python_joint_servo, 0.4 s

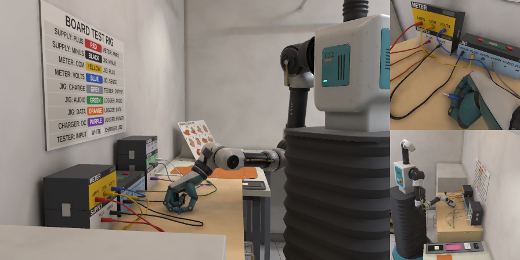R joints -13 11 110 4 -53 48, 417 -269 866, 25 36 -90, 83 -56 1, 0, tips 18 35 105, 19 55 107, 7 43 68, -10 40 60, -21 40 54. Torso joints 449. Base. Camera 853 589 1198, -50 -86 -8, -87 50 -1
arm.servo_j([-0.222, 0.188, 1.925, 0.066, -0.928, 0.845])
arm.gripper.move(0.000)
arm.move_thumb(0.018, 0.035, 0.105)
arm.move_index(0.019, 0.055, 0.107)
arm.move_middle(0.007, 0.043, 0.068)
arm.move_ring(-0.010, 0.040, 0.060)
arm.move_little(-0.021, 0.040, 0.054)
torso.move(0.449)
base.move(0.000, 0.000, 0.000)

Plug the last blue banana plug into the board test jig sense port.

arm.servo_j([-0.223, 0.194, 1.955, 0.070, -0.962, 0.850])
arm.move_thumb(0.018, 0.043, 0.102)
arm.move_index(0.020, 0.048, 0.104)
arm.move_middle(0.007, 0.044, 0.064)
arm.move_ring(-0.010, 0.042, 0.057)
arm.move_little(-0.021, 0.041, 0.051)
